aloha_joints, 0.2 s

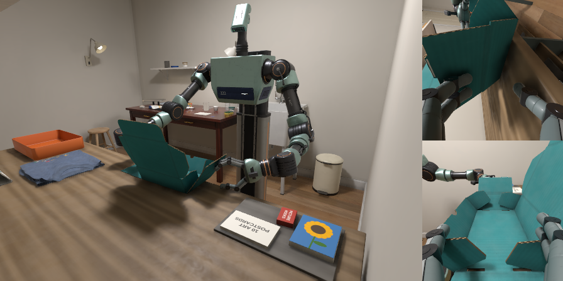R joints 45 9 34 84 -100 -15, 601 -106 891, -8 98 -18, 100 9 4, 126, tips 0 -73 146, 12 72 147, -12 73 147. L joints 10 25 79 99 -66 -84, 580 216 856, 48 -84 -25, -12 21 -97, 60, tips 0 39 146, 12 -37 147, -12 -38 147. Torso joints 672. Base. Camera 1211 644 1230, -77 -57 -29, -59 80 -2
[0.183, 0.439, 1.372, 1.729, -1.149, -1.460, 0.47, 0.000, 0.039, 0.146, 0.012, -0.037, 0.147, -0.012, -0.038, 0.147, 0.791, 0.165, 0.590, 1.465, -1.748, -0.261, 1.00, 0.000, -0.073, 0.146, 0.012, 0.072, 0.147, -0.012, 0.073, 0.147, 0.672, 0.000, 0.000, 0.000]

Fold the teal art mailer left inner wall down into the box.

[0.185, 0.437, 1.369, 1.728, -1.150, -1.460, 0.47, 0.000, 0.039, 0.146, 0.012, -0.038, 0.147, -0.012, -0.038, 0.147, 0.790, 0.164, 0.579, 1.458, -1.743, -0.282, 0.85, 0.000, -0.058, 0.150, 0.012, 0.061, 0.150, -0.012, 0.061, 0.150, 0.672, 0.000, 0.000, 0.000]
